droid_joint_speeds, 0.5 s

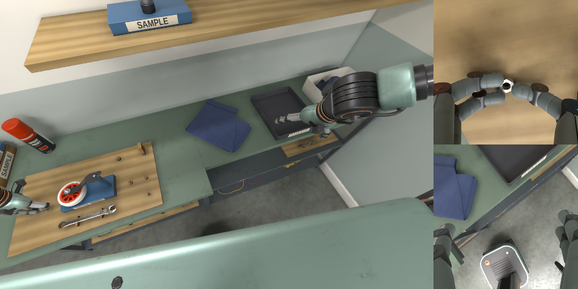R joints -20 126 141 -117 47 14, 418 -339 1127, 40 -12 -91, -43 -90 -7, 126, tips 0 -75 146, 12 74 147, -12 74 147. L joints 18 48 41 47 -73 50, 395 664 835, 0 0 -100, -9 -100 0, 7, tips 0 15 130, 12 -10 131, -12 -8 131. Torso joints 827. Base. Camera 121 -11 1574, 52 -9 -85, -17 -99 0

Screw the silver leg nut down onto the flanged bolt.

[0.00, 0.01, 0.00, 0.00, 0.00, 0.00, 0.00, 0.000, 0.000, 0.000, 0.000, 0.000, 0.000, 0.000, 0.000, 0.000, 0.00, 0.00, 0.00, 0.00, 0.00, 0.00, 1.00, 0.000, 0.000, 0.000, 0.000, 0.003, 0.000, 0.000, 0.000, 0.000, 0.000, 0.000, 0.000, 0.000]
